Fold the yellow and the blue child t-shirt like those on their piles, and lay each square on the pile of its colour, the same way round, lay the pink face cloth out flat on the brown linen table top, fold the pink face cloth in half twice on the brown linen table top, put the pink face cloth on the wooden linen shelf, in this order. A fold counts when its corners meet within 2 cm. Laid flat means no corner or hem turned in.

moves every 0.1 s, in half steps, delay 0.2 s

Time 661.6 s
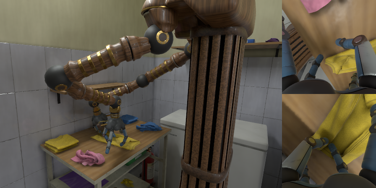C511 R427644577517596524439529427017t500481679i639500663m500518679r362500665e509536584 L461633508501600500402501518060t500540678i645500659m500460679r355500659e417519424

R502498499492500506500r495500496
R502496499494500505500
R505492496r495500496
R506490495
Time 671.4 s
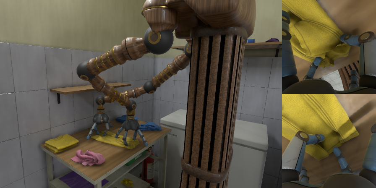C511 R421647576500600500413500549044t500468679i646500657m500532679r356500660e522548587 L484647544500600501548499588089t500557679i634500667m500449678r364500666e426514485

Li505500496r496500496
Li503500497r496500496
Li502500498
Lr493500494
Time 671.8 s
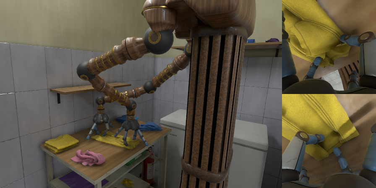C511 R421647576500600500413500549044t500468679i646500657m500532679r356500660e522548587 L484647544500600501548499588089t500557679i640500662m500449678r363500665e426514485

Li502500499
hold
Rm500501501
L503502498
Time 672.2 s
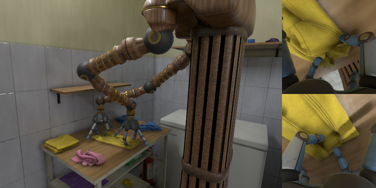C511 R421647576500600500413500549044t500468679i646500657m500532679r356500660e522548587 L484647544500600501548499588089t500557679i643500660m500449678r360500663e426514485

L503490498
L502476499
L500464497i501500499
L499458496i503500497m500495500r495500496
L497456492t500506500m500489500
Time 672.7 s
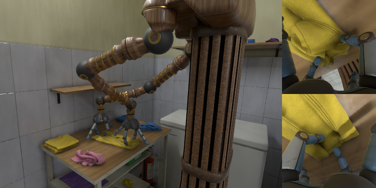C511 R421647576500600500413500549044t500468679i646500657m500531679r356500660e522548587 L484644544501600501548498588088t500557679i643500660m500449679r359500662e424511484

Rm500502500 L491458489r495500496
L487464487
L490474487
L494484492r499500499
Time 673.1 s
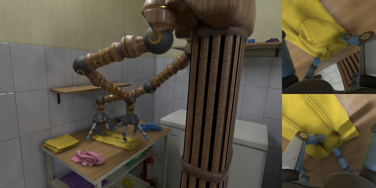C511 R421647576500600500413500549044t500468679i646500657m500532679r356500660e522548587 L483635542501600502548498588103t500561679i646500657m500439679r354500658e420505481

Lr498500498
Rm500501501
hold
L501498494500498500500t500497500m500503500r498500498
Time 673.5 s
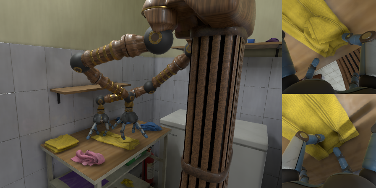C511 R421647576500600500413500549044t500468679i646500657m500532679r356500660e522548587 L481632541501600502548498588105t500562679i646500657m500438679r356500659e420503480

L489492480500496500500t500492500m500508500
L474486464500492500500t500488500m500512500
L466482453500490500500t500488500m500512500
L462480449498490501500t500488500m500512500
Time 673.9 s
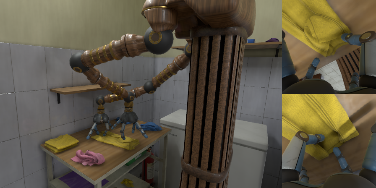C511 R421647576500600500413500549044t500468679i646500657m500532679r356500660e522548587 L480631538501600502546498589096t500557679i646500657m500442679r357500660e417501475

Rt500500501 L459478445498488501500t500488500m500512500
L455476444498486501500t500492500m500508500
L454476442497486500500t500497499i498500502m500505499r498500498
L451476442497484500500t500498500i500500501m500502500r497500497
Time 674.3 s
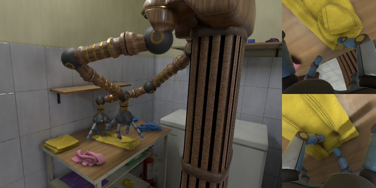C511 R421647576500600500413500549044t500468679i646500657m500532679r356500660e522548587 L470626527500600502538498593066t500542679i646500657m500457679r357500660e412496461

L451478442498484501500t500499500m500501500
Rt500499499 L454482445498484501500t500496499i498500502m500505498r498500498e488466436
L456488451497482500500t500499500i499500500m500502500r497500497e492472445
L458492454497480500500t500499500m500502500e496482447
